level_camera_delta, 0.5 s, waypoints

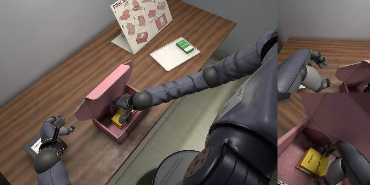R -87 831 447, 0 100 0, -79 0 61, 63, tips 15 7 124, 24 86 126, 6 85 125, -10 41 60, -22 40 55. L -280 678 320, 30 74 60, 89 0 -45, 35, tips 15 -22 124, 24 -72 125, 6 -72 125, -10 -40 66, -22 -39 60. Base. Camera 1648, -1 83 56, 100 2 0

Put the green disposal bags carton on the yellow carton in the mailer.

R534427533500511500500t500500500i500500500m500500500r501498505l501499504 L500500500500500500501t500500500i500500500m499499500r500500500l500500500 B500500500
